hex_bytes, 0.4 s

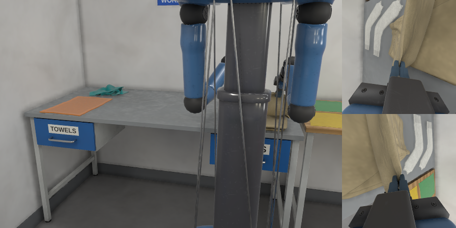R 559 383 1589, 0 78 63, 21 -61 76, 8. L 356 384 1644, 33 78 53, -21 61 -76, 5. Base. Camera 1319, 0 30 96, 100 0 0

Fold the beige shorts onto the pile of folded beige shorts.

84C57C7EA7E38007FCF037C8A827D7813807804FFF800800800
